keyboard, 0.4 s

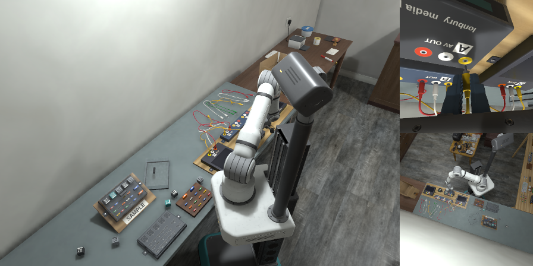R 229 1186 1250, -63 77 8, -14 -1 -99, 9. Base. Camera 1279, -3 68 73, 100 4 0

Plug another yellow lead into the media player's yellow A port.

> f10 x9
